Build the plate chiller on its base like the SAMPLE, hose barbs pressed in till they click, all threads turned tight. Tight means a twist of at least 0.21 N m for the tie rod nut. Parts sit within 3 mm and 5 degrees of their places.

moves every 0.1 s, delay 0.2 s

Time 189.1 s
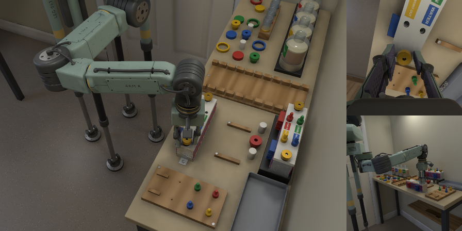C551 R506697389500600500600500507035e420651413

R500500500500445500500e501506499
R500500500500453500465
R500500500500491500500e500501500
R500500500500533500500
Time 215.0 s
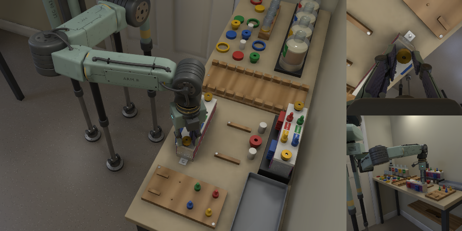C551 R506697389500600500405500470034e420639415

R500490500
R500482500500499500493
R501485496500493500500
R502492491500487500500
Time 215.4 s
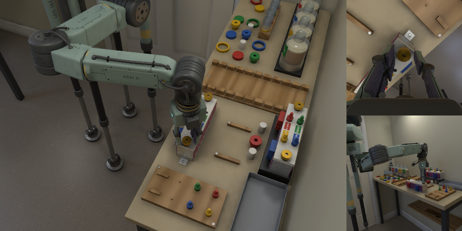C551 R506693389500600500405500470037e420638415

R504498485500483500500
R506501481500482500500
R506502478500482500500e512504494
R506504476499482500500e513503494
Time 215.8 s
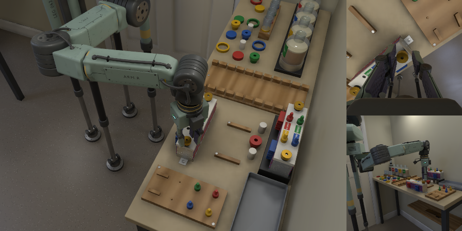C551 R507690384500600500413501451030e422638414

R507507475499482500500e514506493
R507510474500482500500
R506511475500482500500
R506511475499482500500
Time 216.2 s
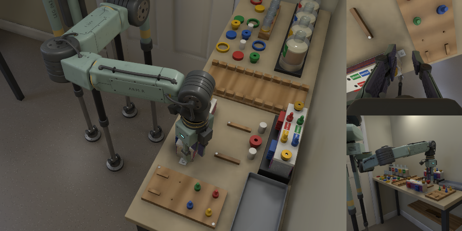C551 R510693373500600501429500429030e428641411

R506511476499482500500
R506513478499482500500
R504514486499487500500e508507497
R502514493499493500500e503503499
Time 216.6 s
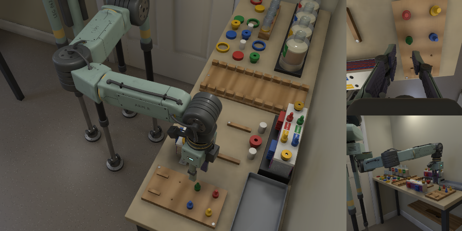C551 R513698362500600501452501413030e435645408

R500508497e500501500
R500503499
R500500500
hold
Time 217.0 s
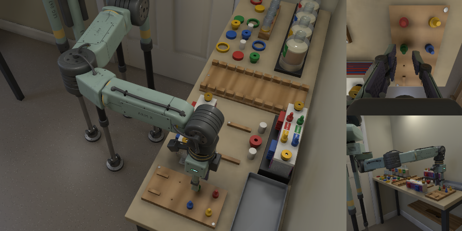C551 R513702359500600500460500408030e437648407

hold
hold
hold
R500501500
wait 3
R500508500500499500500
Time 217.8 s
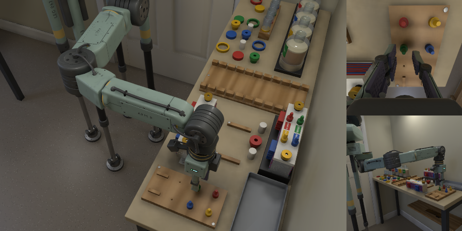C551 R513703359500600500460500408030e437648407

R500517501
R500520501
R500516500
R500510500
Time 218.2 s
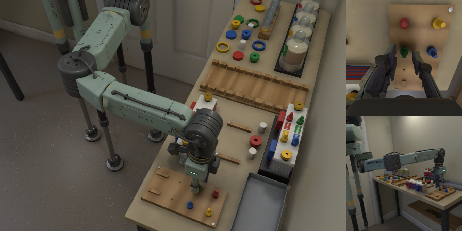C551 R513707359500600500461500408030e437650407

R500504500
hold
R500500500500500499470
hold
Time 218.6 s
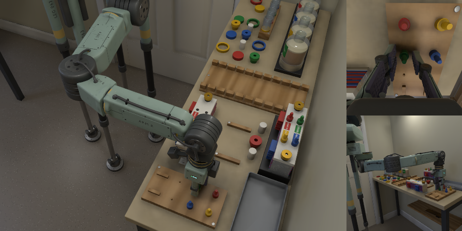C551 R513711359500600500461500408030e437653407

hold
hold
hold
hold
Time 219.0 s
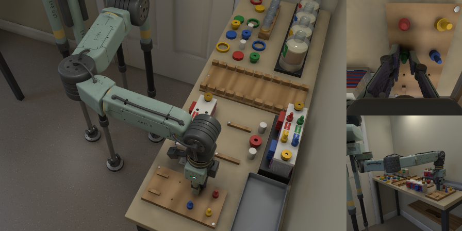C551 R513711359501600500461500408017e436653407

hold
hold
R500499500
R500491502
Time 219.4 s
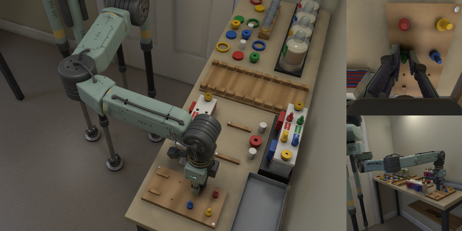C551 R513711359501600500461500408016e436653407

R501483507
R505479520e496487502
R509479533e494486503
R510478540e495486503
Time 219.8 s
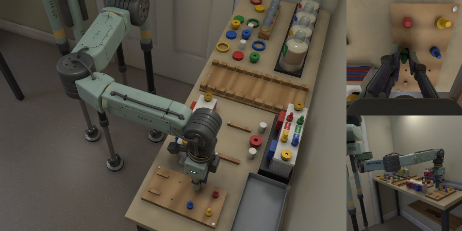C551 R514706362501600500461500408016e436651407

R511477544e497485503
R509477548
R506482549
R504489550
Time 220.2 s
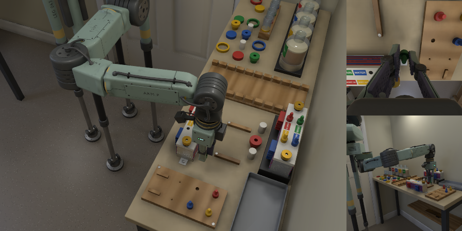C551 R519696380500600499461499408016e433644408

R504495551e497494502
R504499552e500492502
R504500550
R504502538
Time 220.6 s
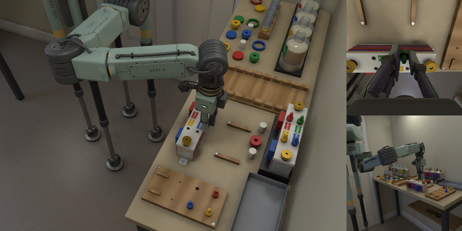C551 R521692402501600499461499408016e431641410

R504504527
R502505513
R500506504
R500506500
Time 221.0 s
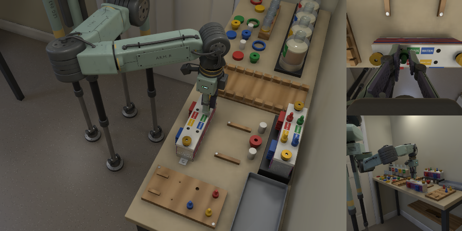C551 R523693417500600499461500408016e432639410

R500504500
R500504500
R500505500
hold
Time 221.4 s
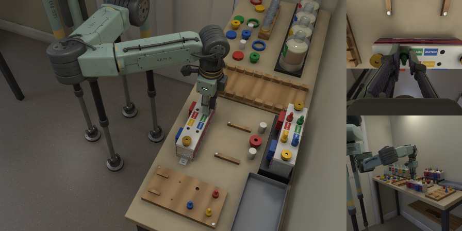C551 R523695418501600500461500408016e432641409

hold
hold
R500502500
R500505500
R500506500
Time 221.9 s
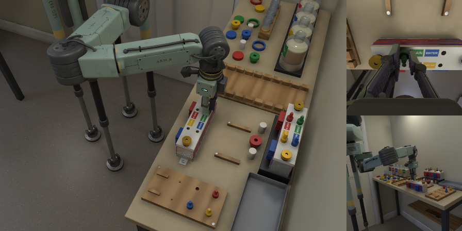C551 R523696418500600500461500408016e432641409

R500507500
R500510500
R500512500
R500512500501500501500
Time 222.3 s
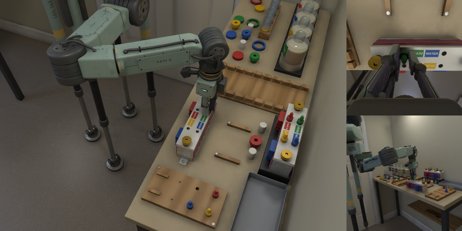C551 R523697418501600499461500408016e432642409

hold
hold
R500506500
R500502500501500501511e500498500
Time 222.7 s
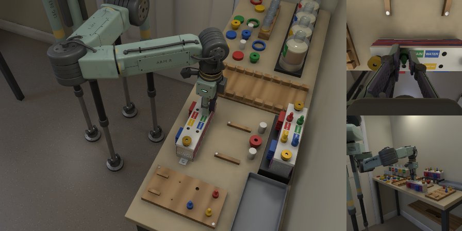C551 R523697418501600499461500408016e433642409

R500501500e500497500
R500501500500500500500e500499500
Re499500500
R500498500
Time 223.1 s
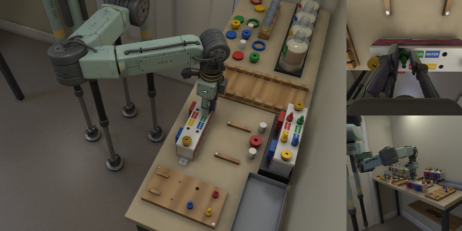C551 R523698418500600500461500408025e433642409

R500489500
R500480499500500500503
R500478492
R501482482
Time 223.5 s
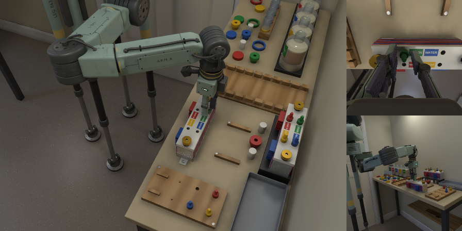C551 R523694418500600500461500408027e433641409

R503488466e503496500
R504493453e505498499
R504497446e507500498
R503502446
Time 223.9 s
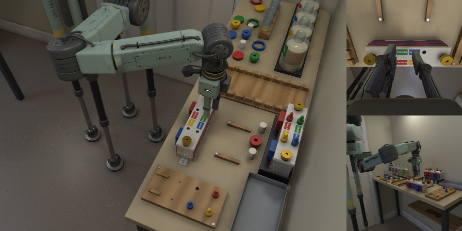C551 R523687406500600500461500408030e433638410

R503510447
R503517449
R504519449e515510495
R503519448e518509495
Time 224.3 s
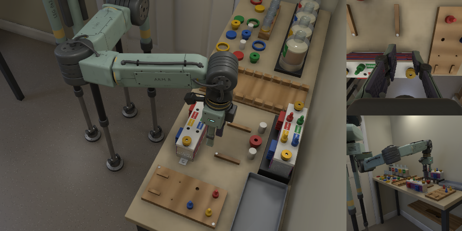C551 R524690383500600501461501408030e438640408

R503517450e521509495
R503517454e523509495
R502517468
R502516482
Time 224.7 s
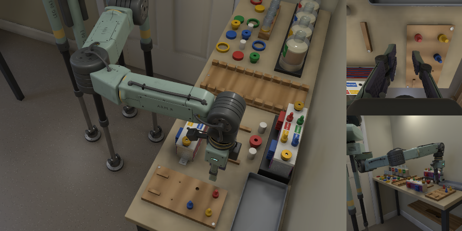C551 R525697361500600501461501408030e446645405

R501511493
R501504498
hold
hold
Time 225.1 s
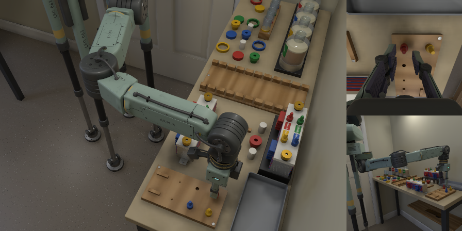C551 R526703354500600500461500408030e451648404

R500508500
R500517500
R500520500
R500516500
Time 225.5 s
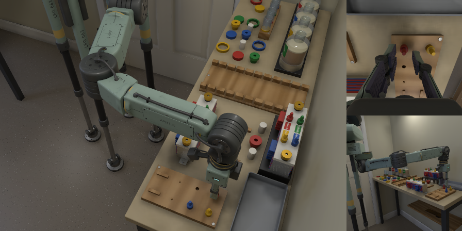C551 R526705354500600500461500408030e451649404

R500510500
R500504500
hold
R500500500500500500470
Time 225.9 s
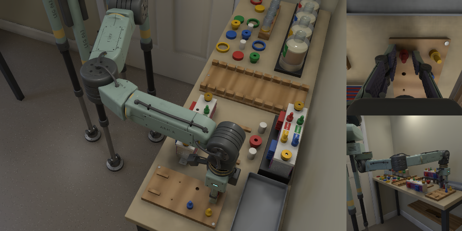C551 R526711354500600500461500408030e451653404

hold
hold
hold
hold
hold
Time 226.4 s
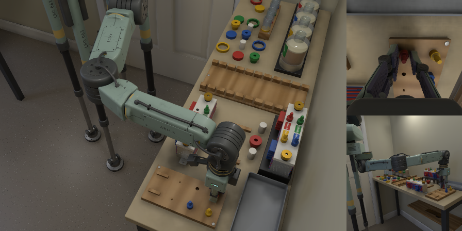C551 R526711354500600500461500408018e451653404

hold
hold
R500499500
R500491502e498493501
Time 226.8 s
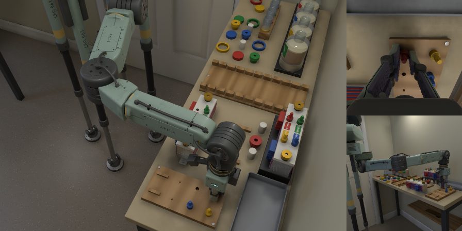C551 R526711354500600500461500408016e451653404

R499483507e496488501
R497479521e486487503
R494478535
R491476543
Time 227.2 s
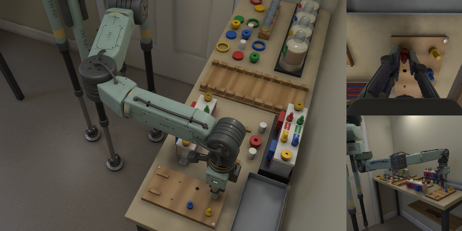C551 R526707355500600500461500408016e450650404

R489475547e474486507
R488475546e476485508
R486476546e476486509
R486477547e478487509
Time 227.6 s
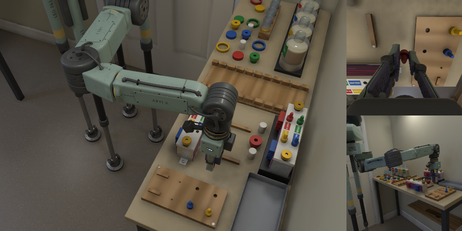C551 R522697373500600499461499408016e439645407

R486479549e480488509
R490485552e484490508
R495493552e491494505
R498503552e496496503
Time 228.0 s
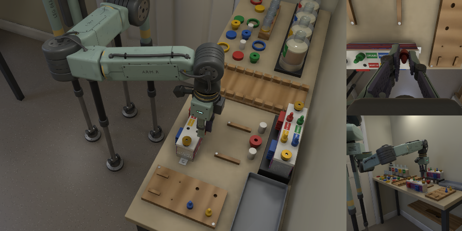C551 R517687394500600499461499408016e429639411

R500511548
R500517533
R500520519
R500516507
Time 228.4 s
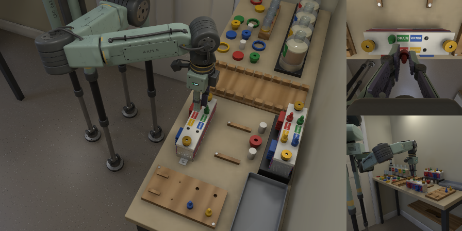C551 R516687416500600499461499408016e426637413

R501510502
R500506500
R500504499
R500504499
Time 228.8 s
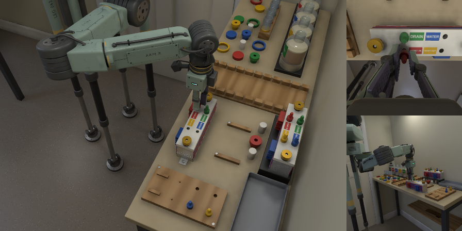C551 R516694421500600500461500408016e426640412

R500505500
hold
hold
hold
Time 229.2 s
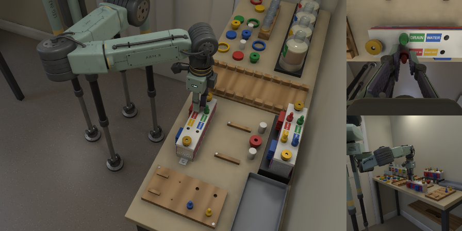C551 R516696421500600500461500408016e426641412

hold
R500502500
R500505500
R500506500
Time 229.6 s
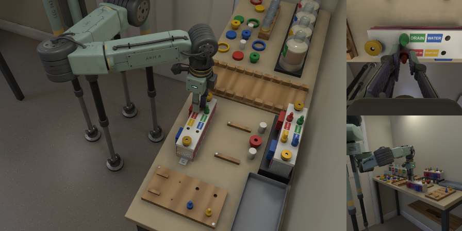C551 R516696421500600500461500408016e426641412

R500507500
R500510500
R500512500
hold
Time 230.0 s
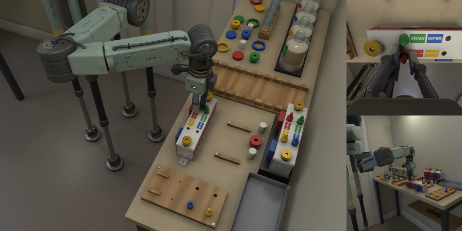C551 R516697421500600500461500408016e426642412

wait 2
R500506500
R500502500501500501511e500498500
R500501500e500497500
R500501500500500500500e500499500
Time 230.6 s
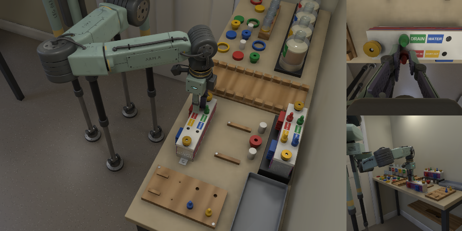C551 R516697421500600500461500408016e426642412

Re500500500
R500498500
R500489500
R500480499500500500503
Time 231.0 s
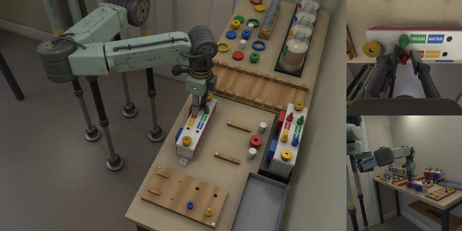C551 R516698421500600500461500408027e426642412

R499478493
R499480484
R498489468e497497502
R496497454e497502501
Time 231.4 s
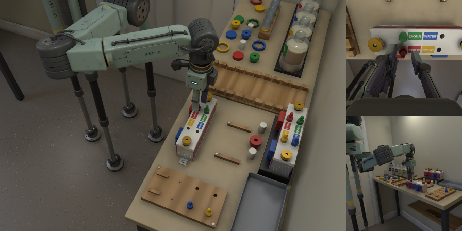C551 R515691419500600500461500408030e426639412

R495502447e500506499
R495504445e502506498
R495506446e504506497
R495507446e507506496
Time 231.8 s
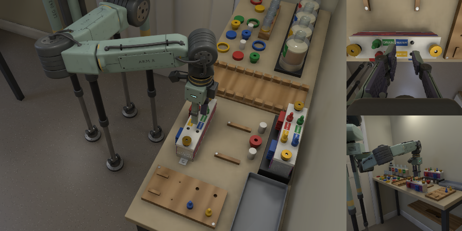C551 R514688401500600501461501408030e425639412

R495509447e509508495
R495512448e512508494
R496513448e514507494
R496514447e518508493
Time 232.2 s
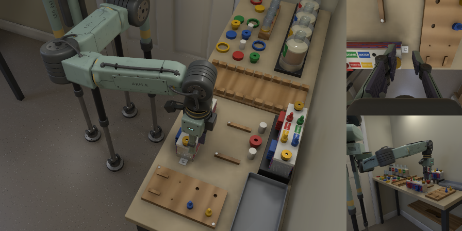C551 R511691378500600501461501408030e428643411

R495514449e520508493
R496514454e522508493
R497516467e516508495
R499516482
